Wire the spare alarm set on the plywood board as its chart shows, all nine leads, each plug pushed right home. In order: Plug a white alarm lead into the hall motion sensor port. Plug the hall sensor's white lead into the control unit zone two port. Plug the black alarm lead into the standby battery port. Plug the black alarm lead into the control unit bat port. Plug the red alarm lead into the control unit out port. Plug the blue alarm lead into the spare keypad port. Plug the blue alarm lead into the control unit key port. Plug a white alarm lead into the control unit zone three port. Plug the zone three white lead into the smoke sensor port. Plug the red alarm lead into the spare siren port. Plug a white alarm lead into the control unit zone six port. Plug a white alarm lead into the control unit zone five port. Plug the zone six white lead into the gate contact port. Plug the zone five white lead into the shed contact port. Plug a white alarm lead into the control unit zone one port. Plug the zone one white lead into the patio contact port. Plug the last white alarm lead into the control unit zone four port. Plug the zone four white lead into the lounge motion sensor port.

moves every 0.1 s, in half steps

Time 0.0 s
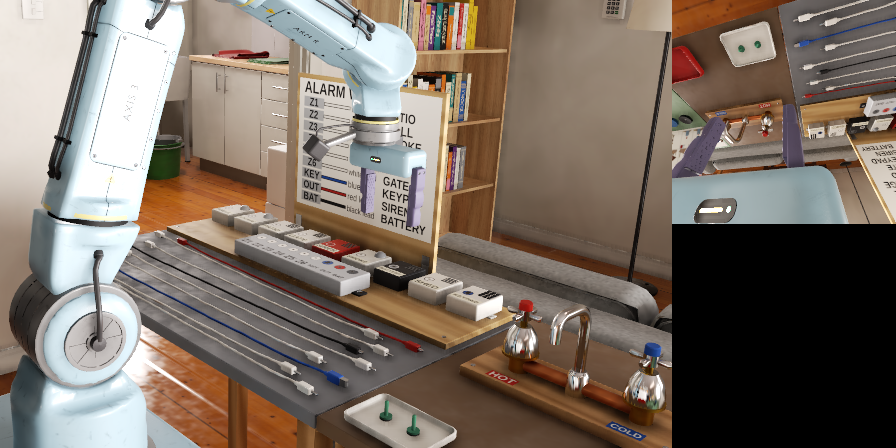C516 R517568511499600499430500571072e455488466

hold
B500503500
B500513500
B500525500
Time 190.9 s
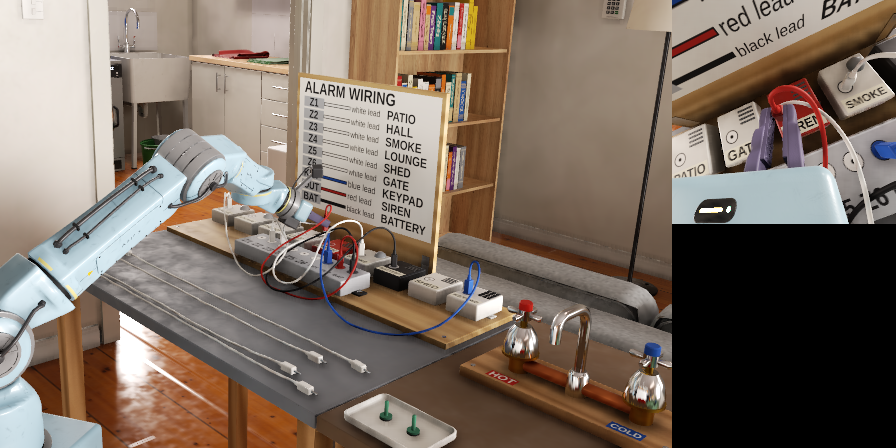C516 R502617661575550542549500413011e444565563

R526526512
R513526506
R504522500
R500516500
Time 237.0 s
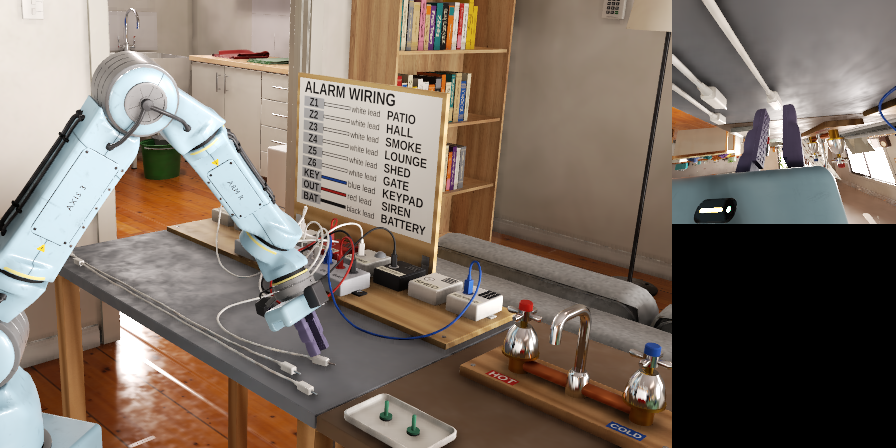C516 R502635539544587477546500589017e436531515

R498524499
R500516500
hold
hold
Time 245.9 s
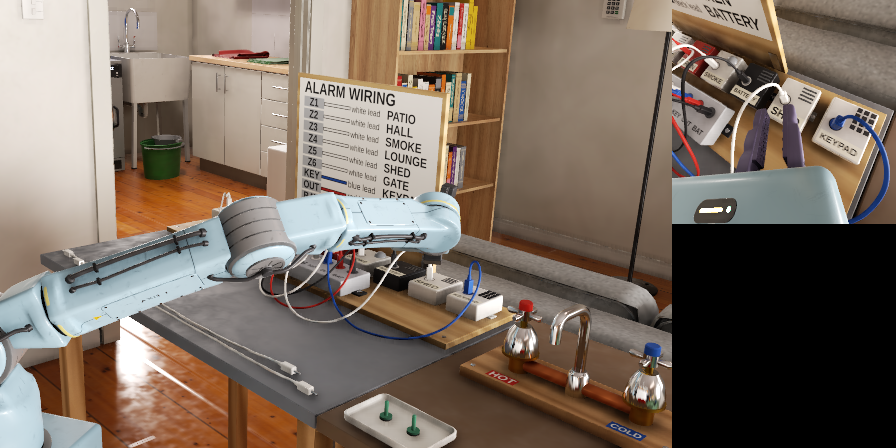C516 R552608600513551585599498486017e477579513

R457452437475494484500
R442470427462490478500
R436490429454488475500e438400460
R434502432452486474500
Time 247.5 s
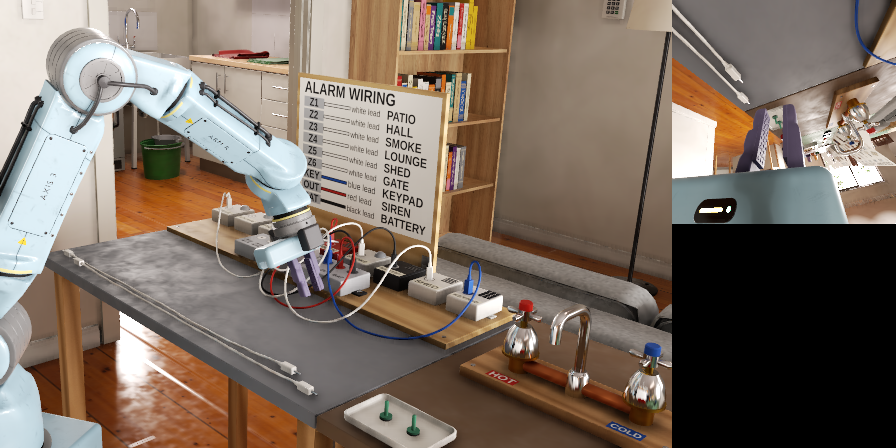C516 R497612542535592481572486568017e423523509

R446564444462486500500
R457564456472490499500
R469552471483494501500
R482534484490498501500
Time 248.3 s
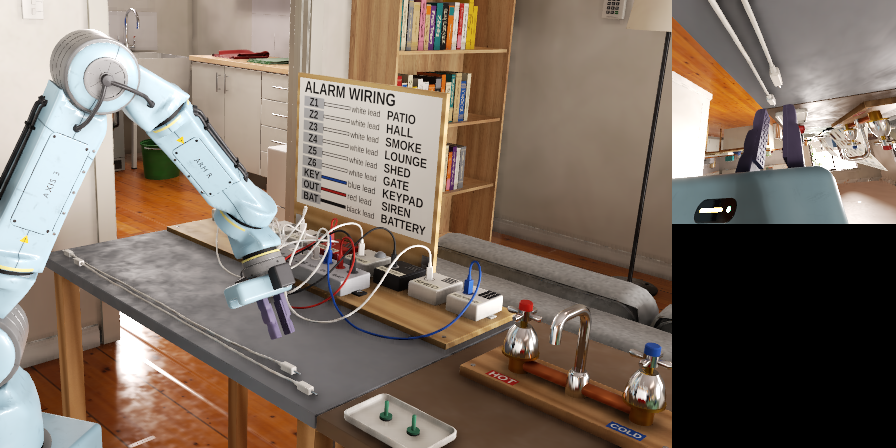C516 R488625532537587466567500574017e423524513

R509530494500504500500
R512542493500504500500
R509546494500504500500
R505544496
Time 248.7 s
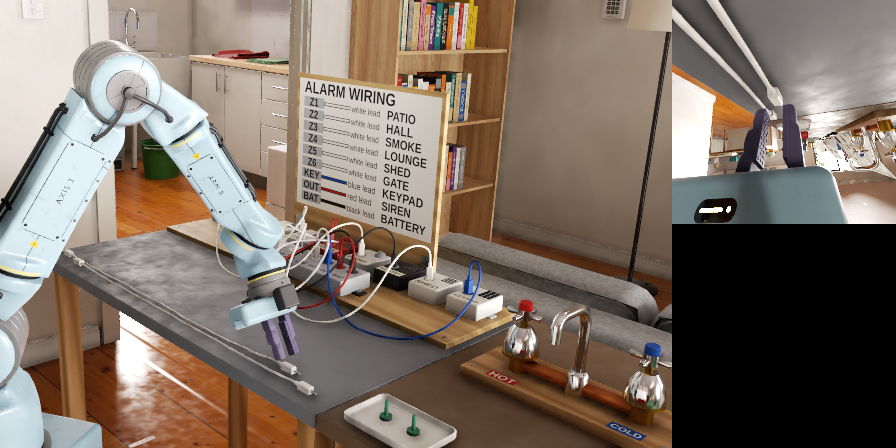C516 R490634531536587465570500572017e430527514

R501536498
R500522500
R501514498
hold
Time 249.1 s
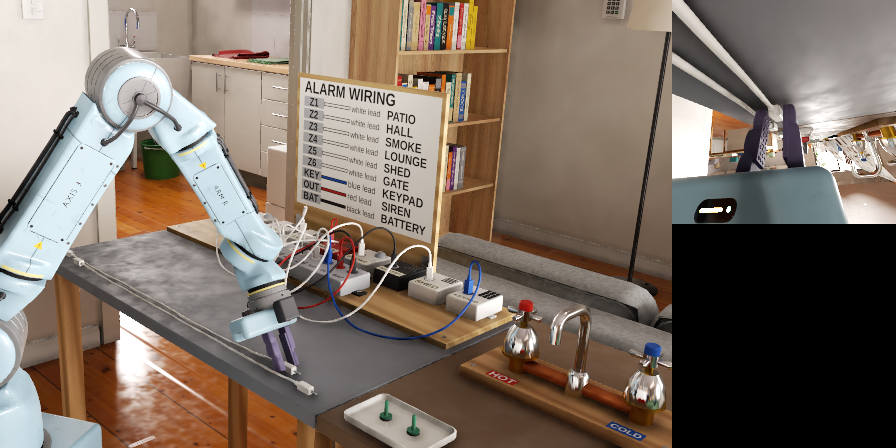C516 R490638531536587465570500572016e433529516

hold
R500504500500502500483
hold
R500502500
hold
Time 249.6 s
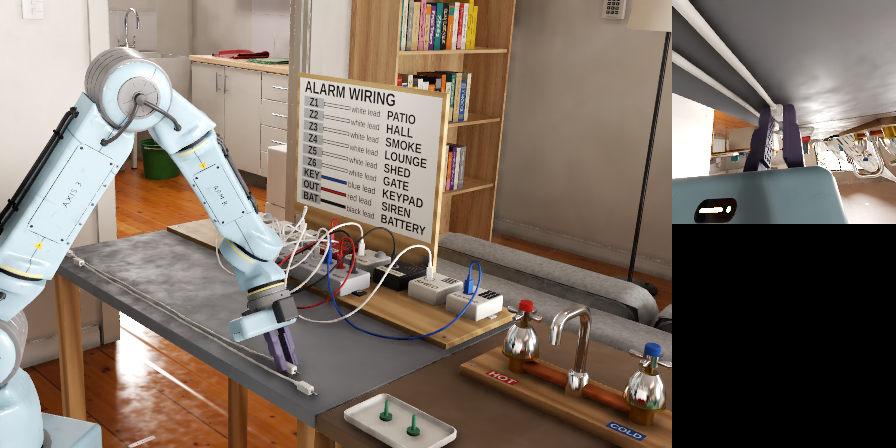C516 R490638531535586464570500571011e433529516

hold
R501482503502494501500
R497460508501486503500
R491448525500474507500
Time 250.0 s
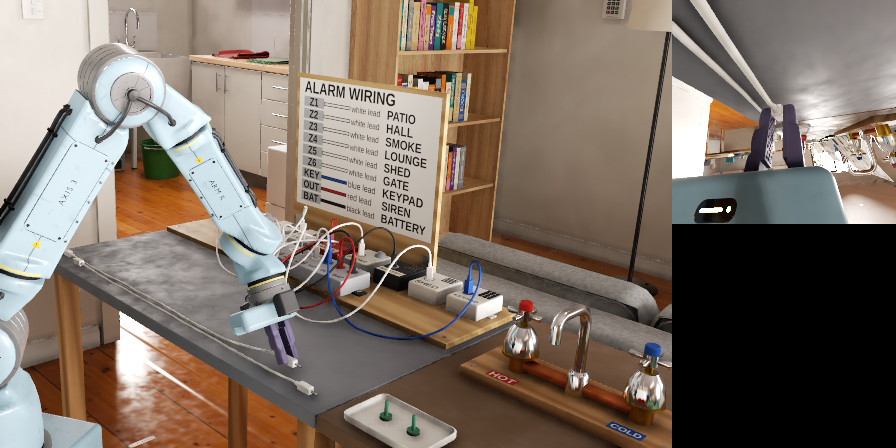C516 R489634531536587467567501575011e430527515

R484450547501462513500
R477454562501456517500
R475460569500452519500e483490487
R475466577501448517500e490494489
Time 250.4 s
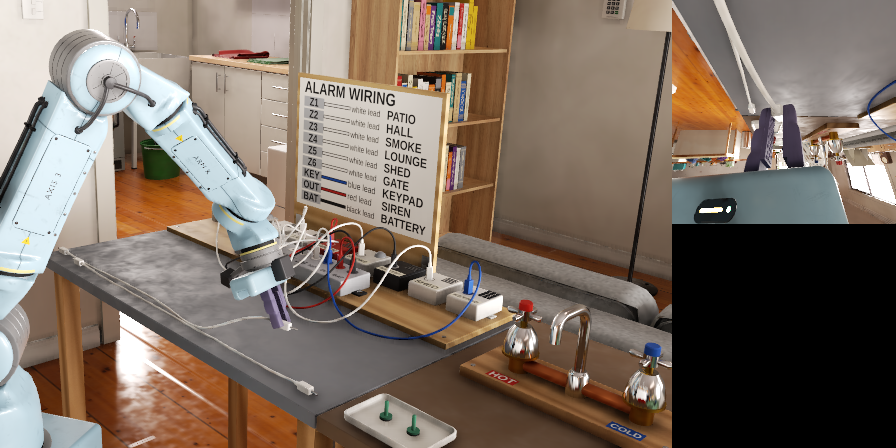C516 R485624544535591479539507592011e423524512

R471466579501446517500
R470466585502444515500
R469468587503440514500
R466470590503438514500
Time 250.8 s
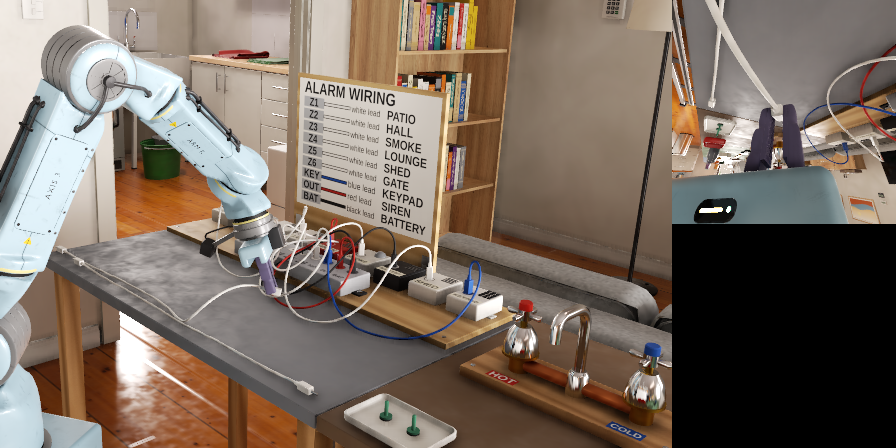C516 R479617562530595494497508600011e422523511

R466470594500436512500
R465474596498434511500e529514511
R464476598496432510500e537520516
R465480596495430508500e541526529
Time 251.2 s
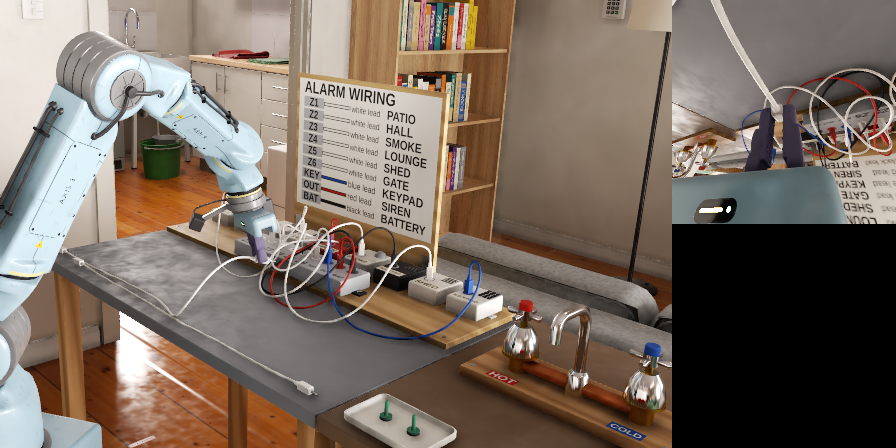C516 R471610583521598505449507585011e427526514

R463482600492430505500e541530540
R463486600490432505500
R465490599488432507500
R468494596488432507500
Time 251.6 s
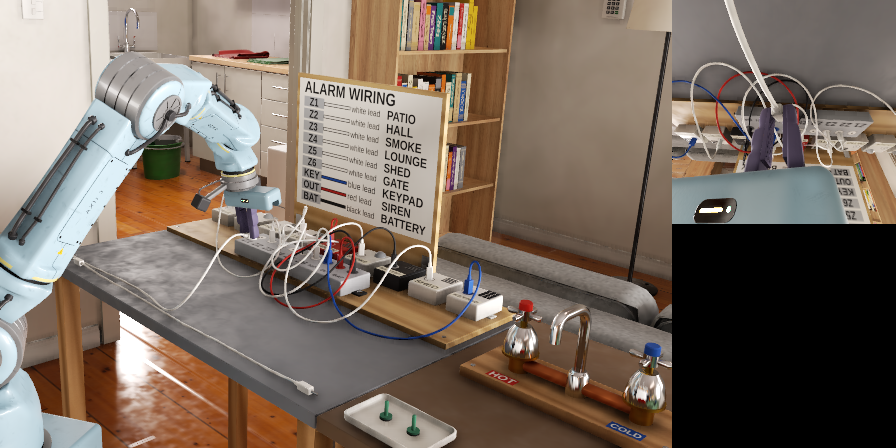C516 R463607605513599507412508547011e436534526

R467496593487432506500
R464496593485432502500
R467498588487432499500
R468498584486432496500
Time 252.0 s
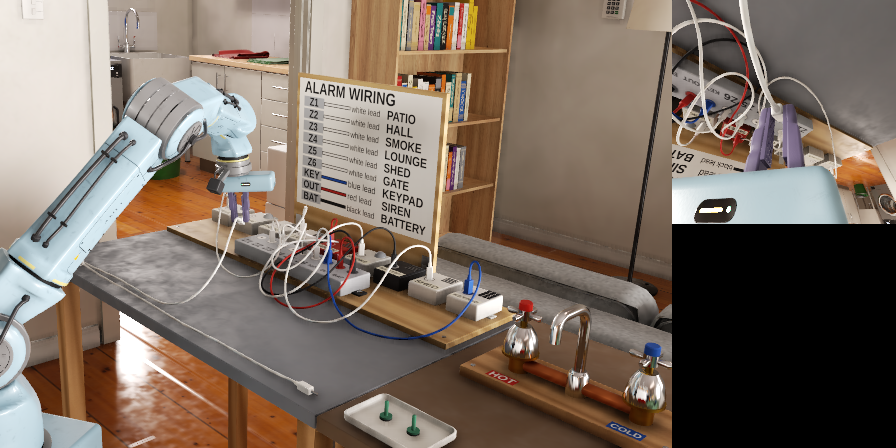C516 R456606625508600501400508497011e439544544

R469500582484432492500
R469500578481434488500
R472500570479436484500
R474502564477436481500
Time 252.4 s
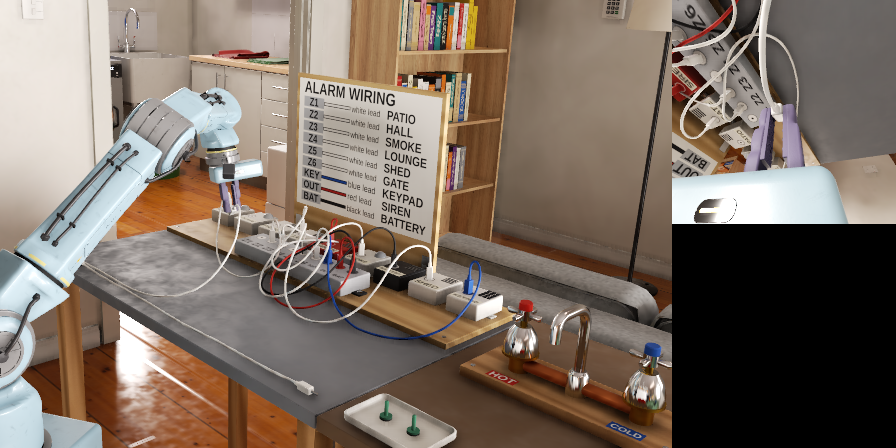C516 R449606642517598493416511448011e430554565

R477502559475440477500
R481502556474440474500
R483504553475440472500
R493506548475442468500
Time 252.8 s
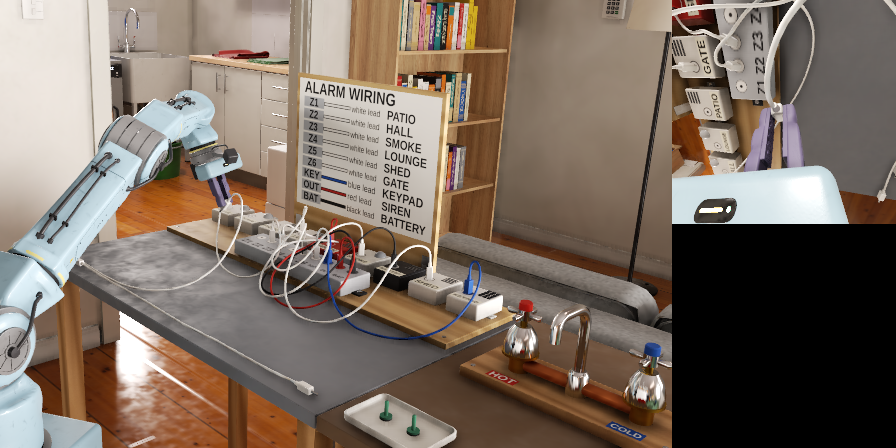C516 R445607655539591487450510414011e416564580

R503508544477442466500e466524528
R515510536481444462500e490502505
R525512528488446459500
R530512524491446454500
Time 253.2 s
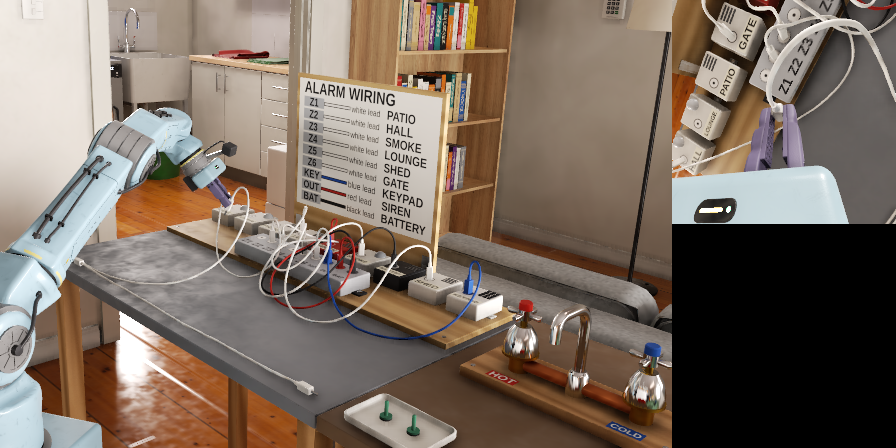C516 R447609663566575498492504400011e411565582

R532512520495450452500
R528512515500460460500
R520510513502472471500
R511504505502484485500
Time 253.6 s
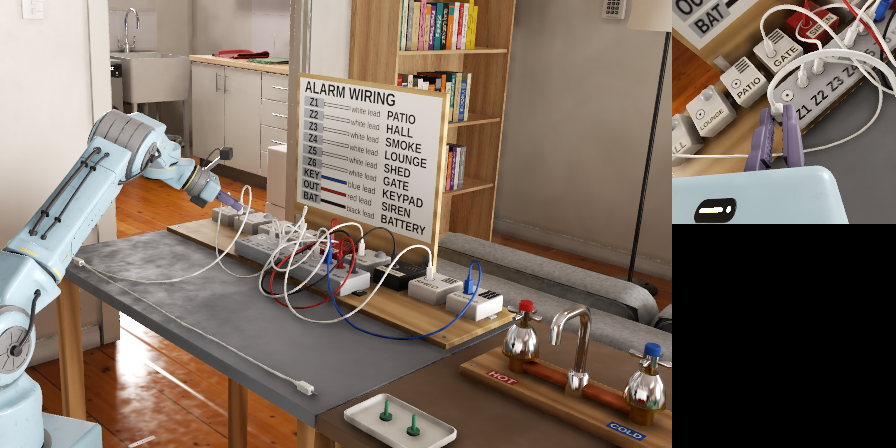C516 R453611667583552519523500403011e413560579

R504502500
hold
R500502500500500500500
R500500500
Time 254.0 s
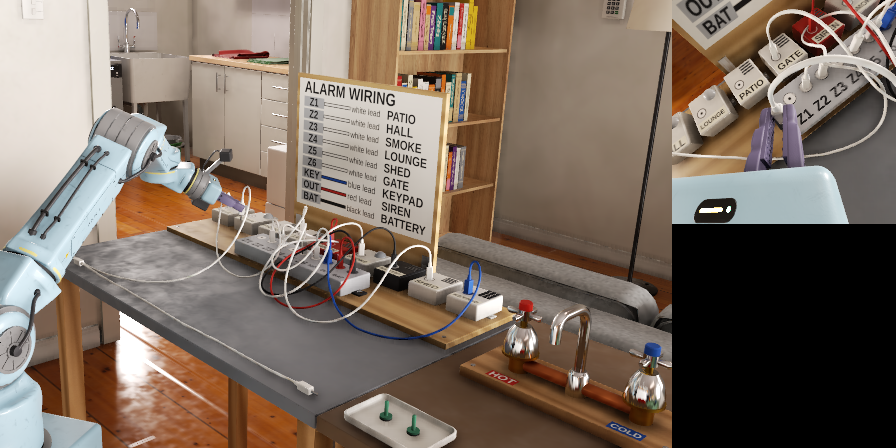C516 R453612667584550522525500403011e413560578

hold
hold
R538504503
R569512506e538526503
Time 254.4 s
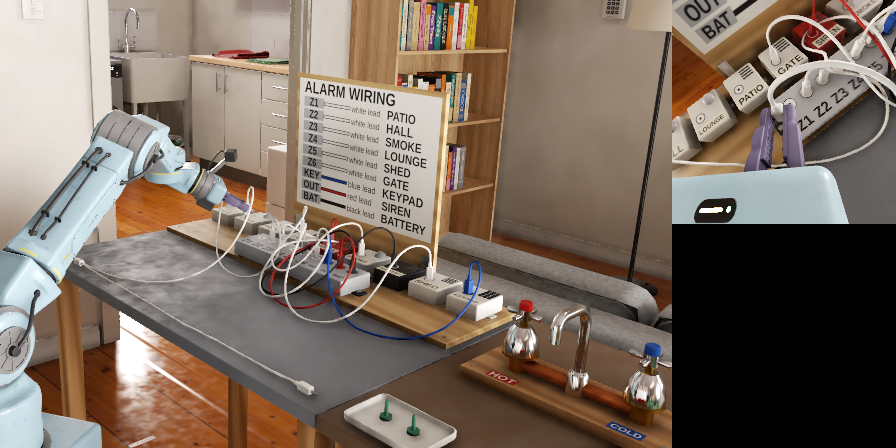C516 R459612667584550522525500403011e414561578

R561532505
R528544504
R509538501
R506528499
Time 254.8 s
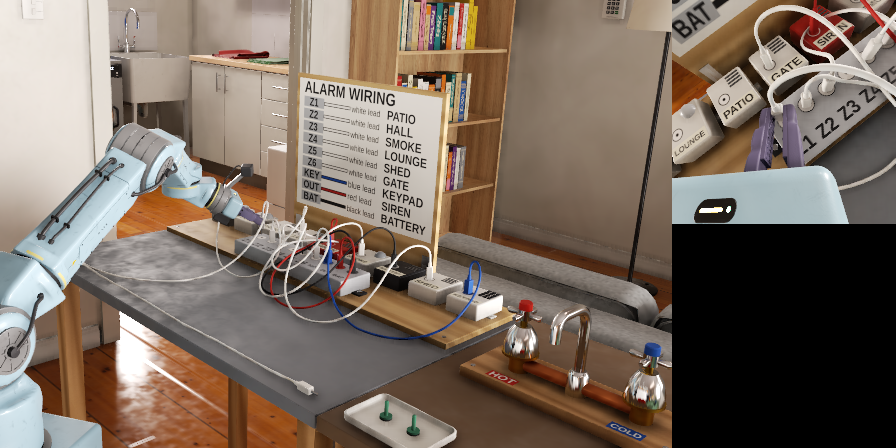C516 R465620668584550522525500403011e420566580

R500516500
R500514500
R500514500
R500516500
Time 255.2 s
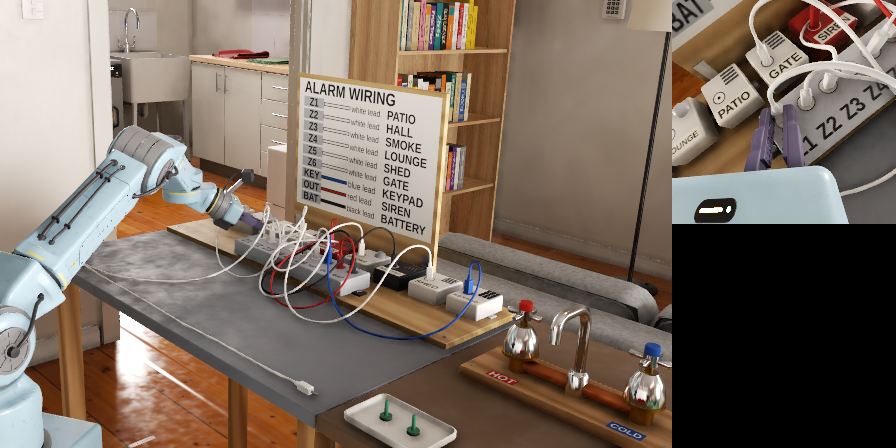C516 R465623668584550522525500403011e420567580

R498514499
R498514499
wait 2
R500510500
hold
R500512500
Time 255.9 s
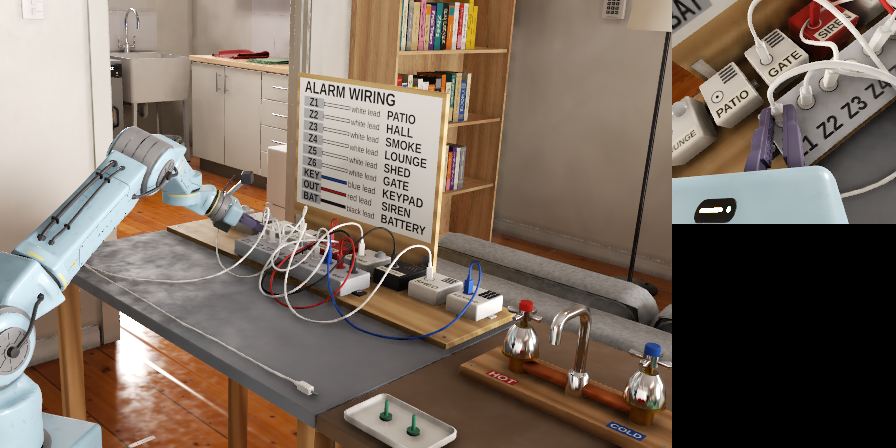C516 R465623668584549522525501403011e420568581

R500518500
R500526500
R500534500
R500540500496500502500
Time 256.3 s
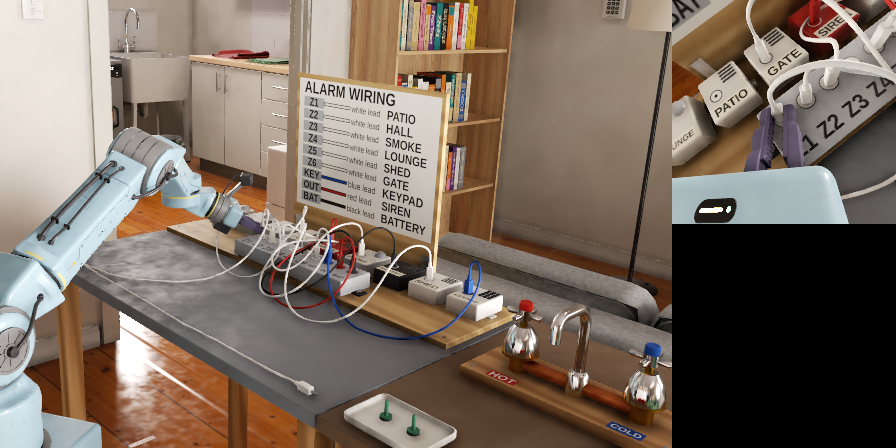C516 R465625668584549523525501403011e420569581

R500532500
R500530500
R500520500
R500510500e511506498
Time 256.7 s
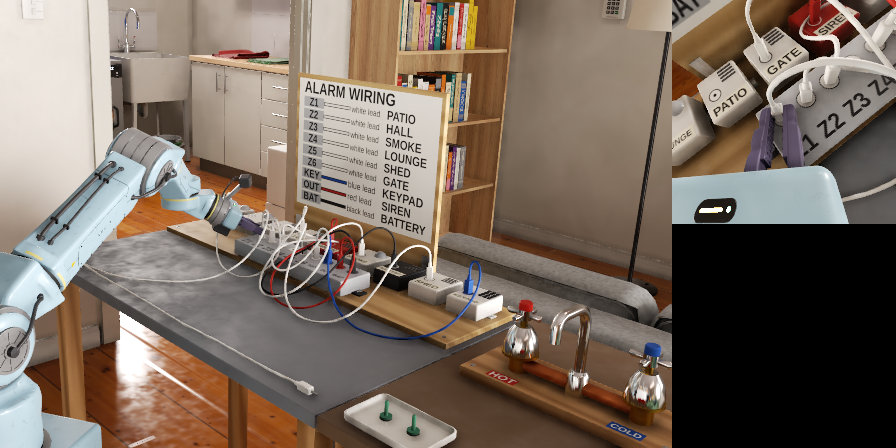C516 R465625668585548523525501403011e419569581

R500502500
R500498500
R500496500
hold
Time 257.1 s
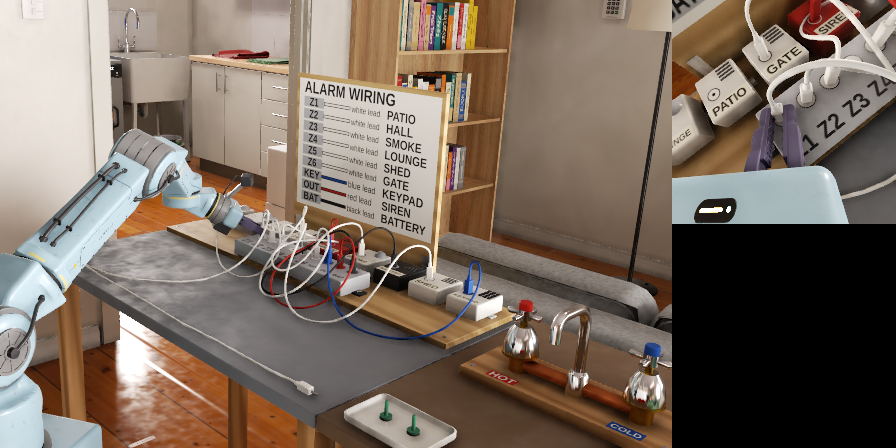C516 R465625668584550522525500403011e421569581

hold
R500498500500500500510
R500498500500500500506
R500498500
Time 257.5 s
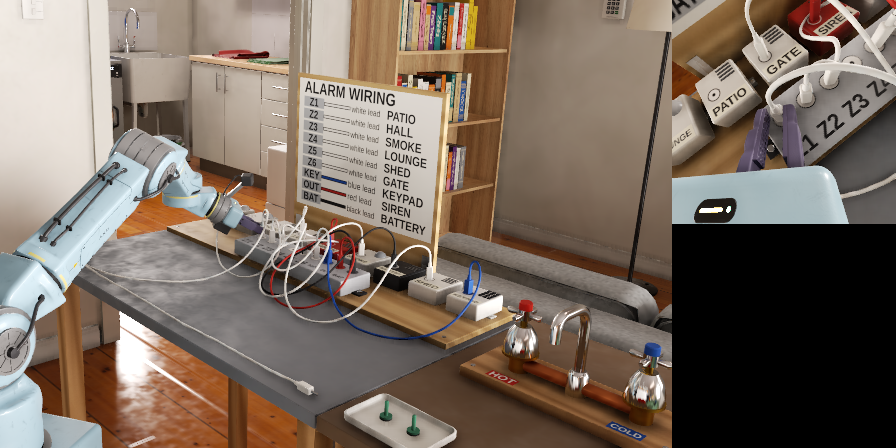C516 R465625668584550522525500403018e421569581

hold
R497498498
R492498495
R482492491
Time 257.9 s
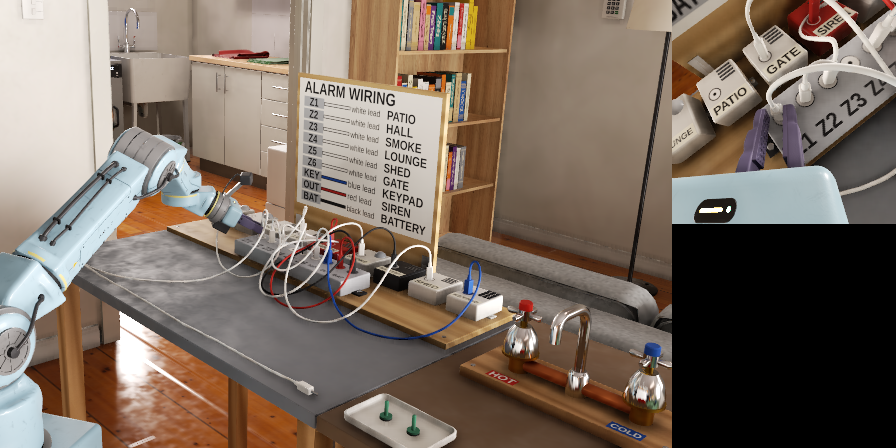C516 R464624667584550522525500403017e420568580

R473484490
R466468490
R465454492
R461440490501500503500
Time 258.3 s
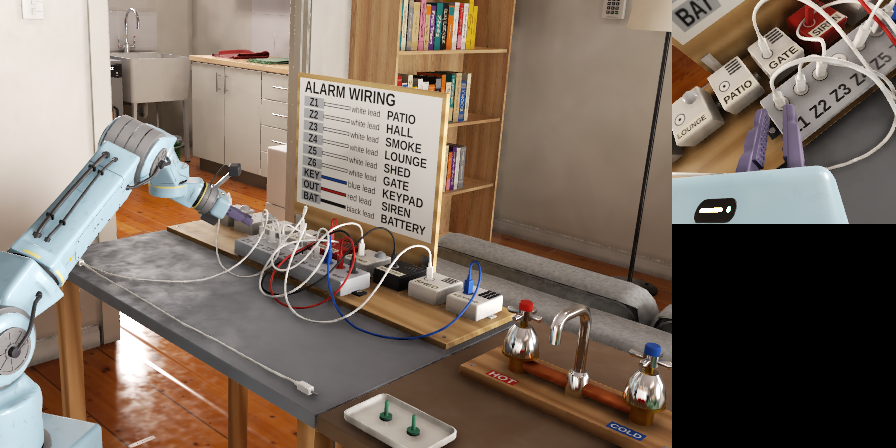C516 R457617665584550522525500403017e416562578

R457430489500502507500
R447434490500506519500
R432454492497512538500e490482489
R424476492497516550500
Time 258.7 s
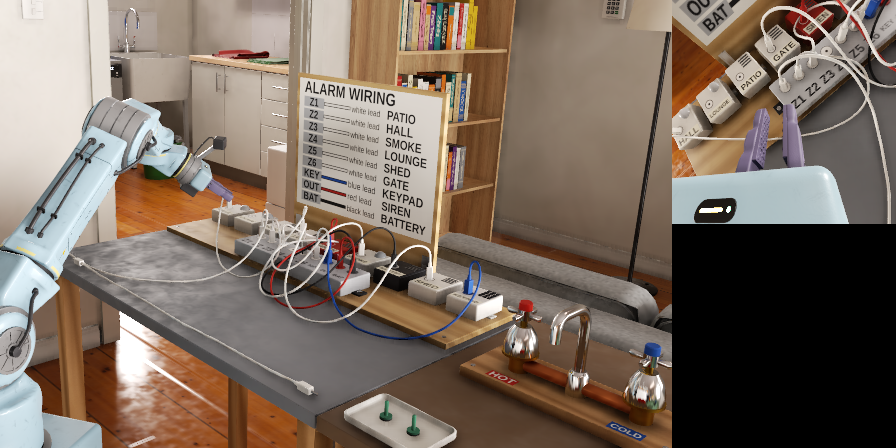C516 R445604663576563518521503402017e412554574

R428494494496518554500
R422502496496518554500
R421504494497520553500
R416504494500524552500
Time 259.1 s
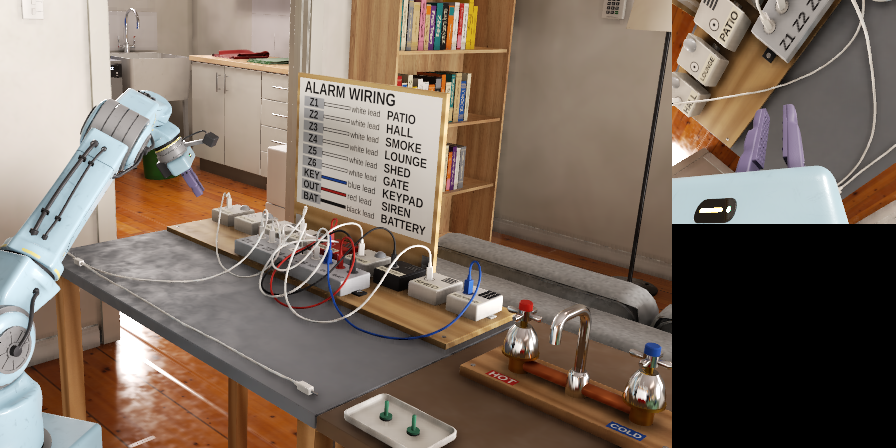C516 R428603662548588508505506400017e411556576

R409508494504526553500
R404508494508528550500e514506500
R399508490509532549500e523502493
R397510491510532547500
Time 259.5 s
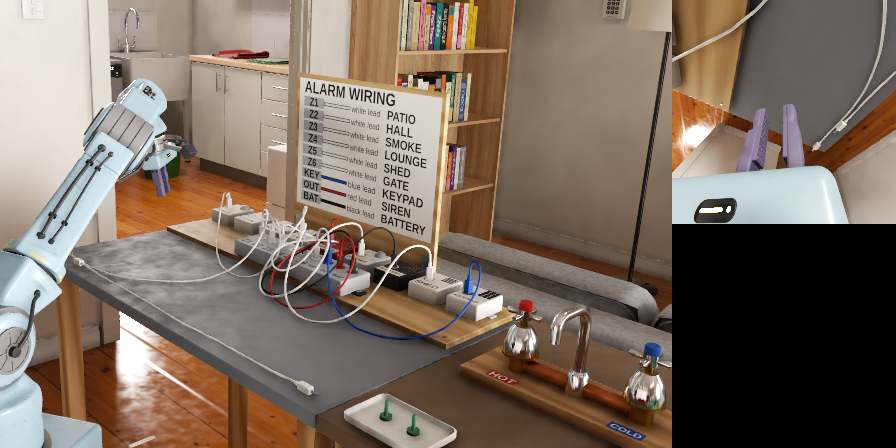C516 R408605660513599506481509402017e413557576

R391510492512534545500
R387512495512536545500
R386516494510536547500
R387526492510534544500e533510493
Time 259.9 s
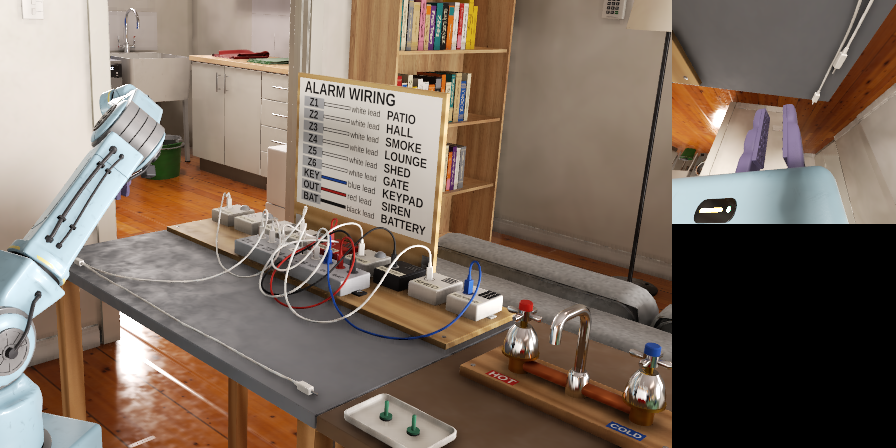C516 R383607659483597515455506411017e418556573

R387538492510532540500e532516499
R398552497510528533500
R415562496511522524500
R434564496512516515500
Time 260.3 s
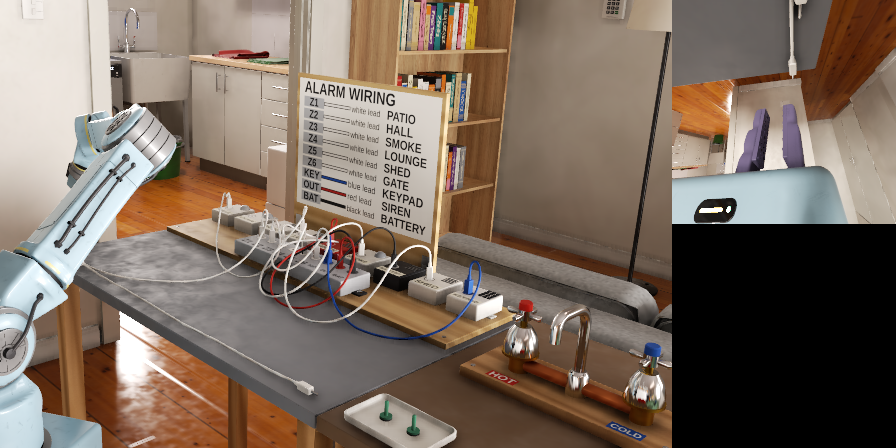C516 R361617658465590528437499422017e421559574

R453554496509510508500
R472534496505506503500
R488516500
hold
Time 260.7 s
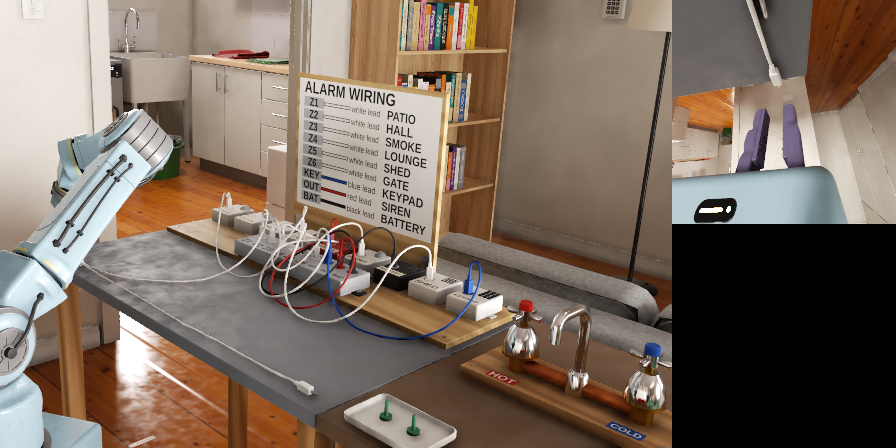C516 R354625657463587533433500426017e419560576

hold
hold
hold
R496516502500502500500
R494530506500504500500
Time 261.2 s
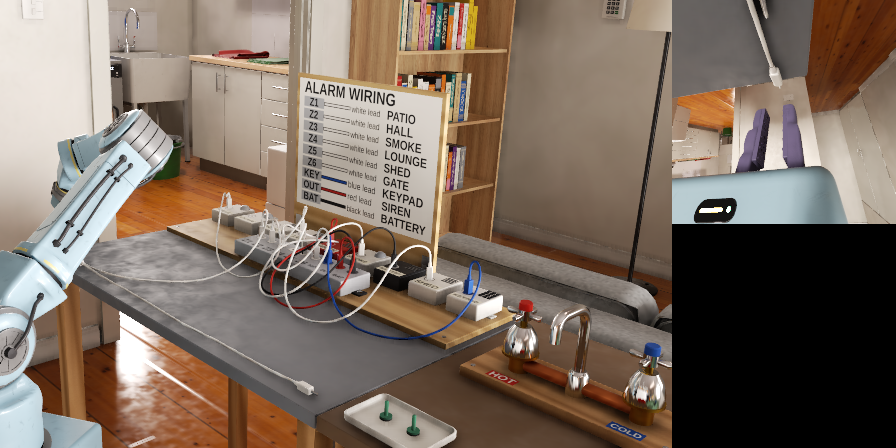C516 R354626657464587534432500426017e419560576

R491542506500504500500
R491546506502504501500
R495544504
R499534502
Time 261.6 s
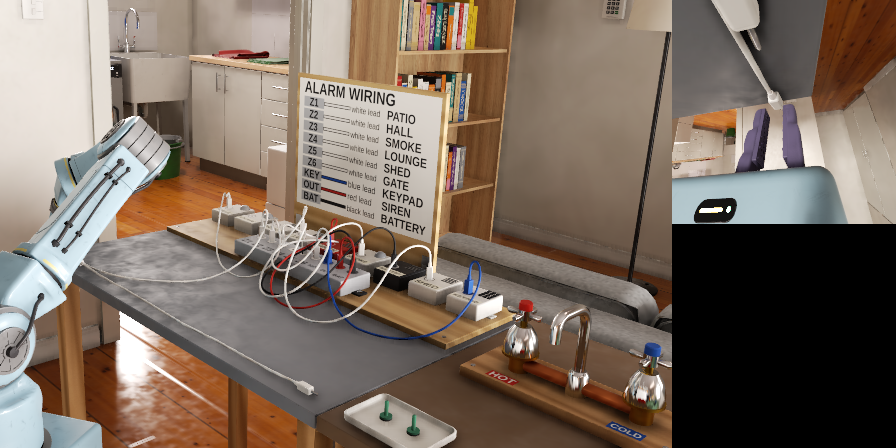C516 R352635658464587535431500428017e418564579

R500522500
R500514500
R500506500
R500506500
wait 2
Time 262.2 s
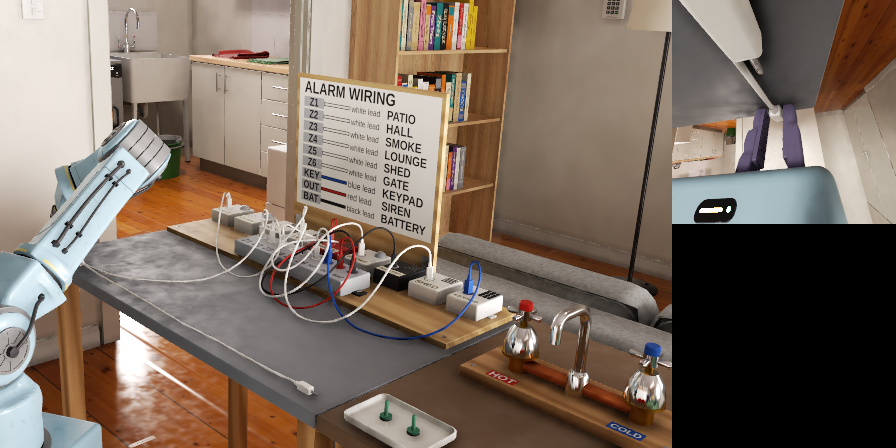C516 R352638659464586535431500428017e417565580

R500504500498500499483
hold
R500502500
hold
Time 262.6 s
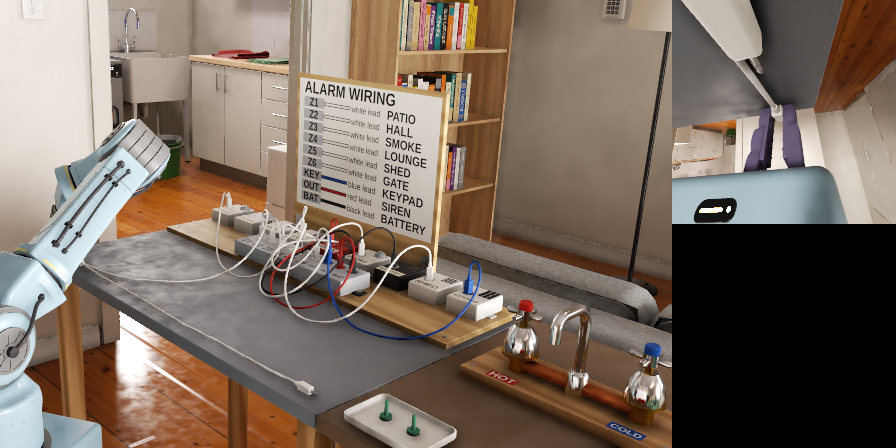C516 R352638659464587535431500428011e417565580

hold
R502480501
R504458500501500498500e505486489
R519440503504494490500
